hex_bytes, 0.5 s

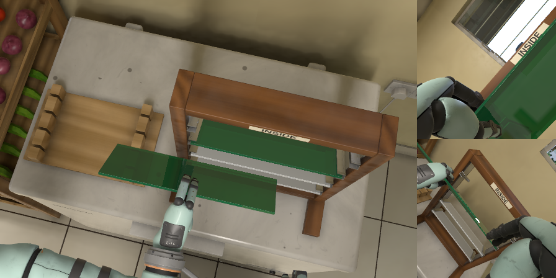R 124 673 -45, 0 100 0, 8 0 100, 81, tips 13 -10 103, 18 89 104, 3 90 105. L -15 784 156, 15 54 82, -13 84 -53, 0, tips 12 -35 105, 19 -46 105, 6 -46 106. Base. Camera 2026, 2 96 29, 100 -2 0

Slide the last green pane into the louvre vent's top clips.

7EF7FF802800800800000800800800800800800800800800CA76696EAA787F4804FFF800800800800800800800800800800800800
